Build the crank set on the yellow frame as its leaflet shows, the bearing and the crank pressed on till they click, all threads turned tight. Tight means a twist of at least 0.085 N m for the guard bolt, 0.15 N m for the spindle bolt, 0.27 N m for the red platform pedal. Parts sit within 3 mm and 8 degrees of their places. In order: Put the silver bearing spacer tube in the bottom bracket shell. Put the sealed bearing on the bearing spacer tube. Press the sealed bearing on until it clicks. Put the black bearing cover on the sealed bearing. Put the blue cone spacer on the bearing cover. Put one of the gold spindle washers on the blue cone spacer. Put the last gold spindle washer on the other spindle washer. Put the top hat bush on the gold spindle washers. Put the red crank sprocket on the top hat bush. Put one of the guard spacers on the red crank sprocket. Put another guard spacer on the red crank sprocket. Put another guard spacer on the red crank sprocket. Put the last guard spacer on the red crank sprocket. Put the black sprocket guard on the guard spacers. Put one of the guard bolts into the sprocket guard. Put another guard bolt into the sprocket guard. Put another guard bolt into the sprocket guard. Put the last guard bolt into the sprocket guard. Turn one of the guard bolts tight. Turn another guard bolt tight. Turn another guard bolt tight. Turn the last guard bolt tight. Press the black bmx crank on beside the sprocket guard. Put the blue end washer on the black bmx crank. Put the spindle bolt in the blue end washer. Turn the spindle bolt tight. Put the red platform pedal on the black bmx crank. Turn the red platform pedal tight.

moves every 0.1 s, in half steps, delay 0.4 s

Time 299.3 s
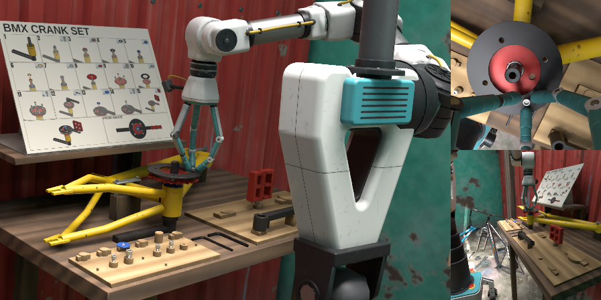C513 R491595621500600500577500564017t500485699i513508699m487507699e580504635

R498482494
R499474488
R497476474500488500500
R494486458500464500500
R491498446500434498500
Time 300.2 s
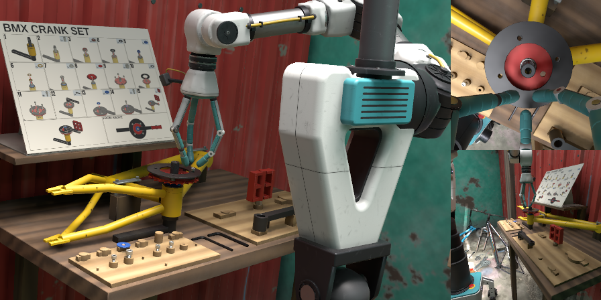C513 R490591615500600500563500577019t500484700i514508700m486508699e578503635

R491518444500390500500
R491520444500390500500e476526503
R491520446500390500500e474524501
R491522446500388500500e472522500
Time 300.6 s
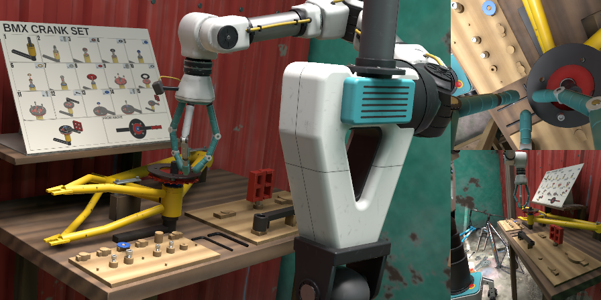C513 R488593605500600500502500600019t500484700i514508700m486508699e573505635

R491524448498388500500e476526501
R493528448498390500500e472530502
R493530450500390500500e472532500
R494532454500390500500e470532498
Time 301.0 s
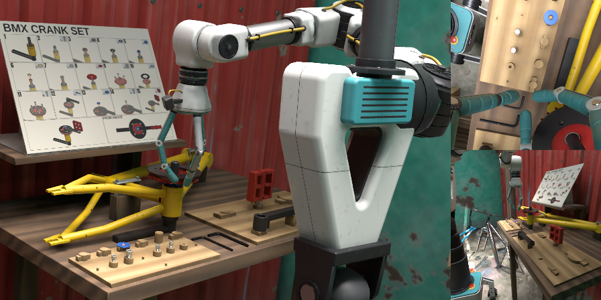C513 R487597597500600500444500583019t500484700i514508700m486508699e569508635

R494538456500388500500e474532499
R494544464500396500500
R496548472500410500500
R497542482500434500500
